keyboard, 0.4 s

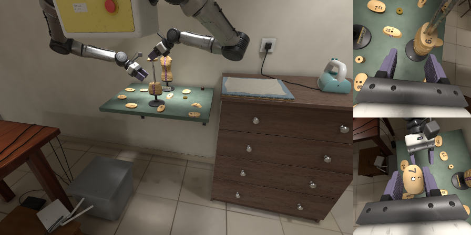R -144 210 1057, -77 60 21, 24 -2 97, 42. L -223 350 1113, 77 62 -15, -18 0 -98, 58. Base. Camera 1340, -1 51 86, 100 3 0

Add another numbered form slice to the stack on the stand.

R> f7 q1 x2
